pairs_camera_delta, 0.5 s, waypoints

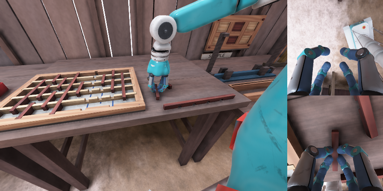R 55 -29 446, 0 79 62, 72 43 -55, 14, tips 0 -14 122, 14 0 122, 0 14 123, -14 0 122. L -434 81 -20, 1 79 61, 39 -56 73, 31, tips 0 22 123, 22 0 123, 0 -22 123, -22 0 123. Base. Head -43 38. Camera 278, 0 -79 -61

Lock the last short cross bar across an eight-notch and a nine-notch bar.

R: position x=-15 y=-34 z=-29 rotation rx=+0.0 ry=-0.4 rz=-0.2 grip=-14 thumb thumb_x=+0 thumb_y=+23 thumb_z=-15 index index_x=-32 index_y=+0 index_z=-26 middle middle_x=+0 middle_y=-33 middle_z=-28 ring ring_x=+34 ring_y=+0 ring_z=-27 | L: position x=+0 y=+0 z=+0 grip=+1 thumb thumb_x=+0 thumb_y=+1 thumb_z=-1 index index_x=+0 index_y=+0 index_z=+0 middle middle_x=+0 middle_y=+0 middle_z=+0 ring ring_x=+0 ring_y=+0 ring_z=+0 | base forward=+0 left=+0 turn_left=+0.0
